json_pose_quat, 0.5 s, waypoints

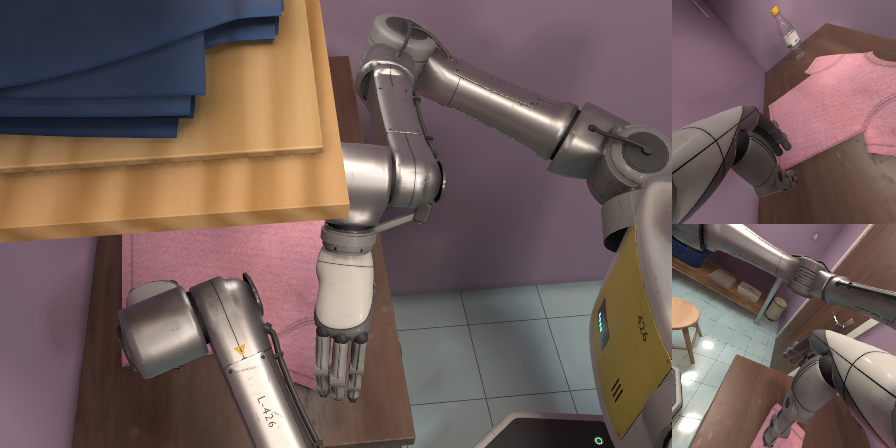R 491 59 285, 0 0 -100, 8 100 0, 104, tips 9 -10 133, 25 112 135, 6 113 135, -11 113 131. L 725 54 265, 7 1 -100, -36 93 -2, 31, tips 15 -27 134, 25 -74 135, 6 -75 135, -11 -75 131. Base. Camera 496 563 1150, 2 -63 -77, -100 -5 1
{"right": {"position": [0.491, 0.059, 0.285], "rotation": [0.000, -0.042, -0.999, 0.000], "gripper": 0.104, "thumb": [0.009, -0.010, 0.133], "index": [0.025, 0.112, 0.135], "middle": [0.006, 0.113, 0.135], "ring": [-0.011, 0.113, 0.131]}, "left": {"position": [0.725, 0.054, 0.265], "rotation": [0.035, -0.183, 0.983, -0.001], "gripper": 0.031, "thumb": [0.015, -0.027, 0.134], "index": [0.025, -0.074, 0.135], "middle": [0.006, -0.075, 0.135], "ring": [-0.011, -0.075, 0.131]}, "base": [0.000, 0.000, 0.000]}

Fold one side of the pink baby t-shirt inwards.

{"right": {"position": [0.495, 0.057, 0.282], "rotation": [0.002, -0.042, -0.999, -0.001], "middle": [0.007, 0.113, 0.135]}, "left": {"position": [0.729, 0.052, 0.262], "rotation": [0.034, -0.183, 0.983, -0.001], "gripper": 0.032, "index": [0.025, -0.074, 0.136], "middle": [0.006, -0.074, 0.135]}, "base": [0.061, -0.023, 0.000]}
